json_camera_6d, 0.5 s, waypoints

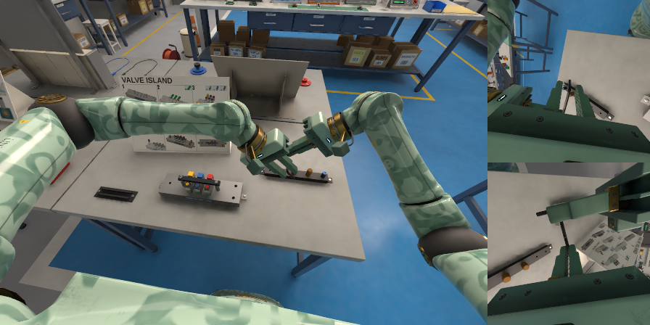R 130 -33 515, -70 36 62, -70 -52 -49, 4. L 115 22 479, 70 52 49, -70 36 62, 24. Base. Camera 601, 0 -62 -78
{"right": {"position": [0.130, -0.033, 0.515], "rotation": [-0.145, 0.776, -0.614, -0.700, -0.519, -0.491], "gripper": 0.004}, "left": {"position": [0.115, 0.022, 0.479], "rotation": [-0.149, 0.774, -0.616, -0.697, 0.360, 0.621], "gripper": 0.024}, "base": [0.000, 0.000, 0.000]}

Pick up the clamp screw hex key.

{"right": {"position": [0.130, -0.033, 0.515], "rotation": [-0.145, 0.776, -0.614, -0.699, -0.520, -0.491], "gripper": 0.000}, "left": {"position": [0.115, 0.022, 0.480], "rotation": [-0.147, 0.775, -0.614, -0.697, 0.359, 0.621], "gripper": 0.000}, "base": [0.000, 0.000, -0.001]}
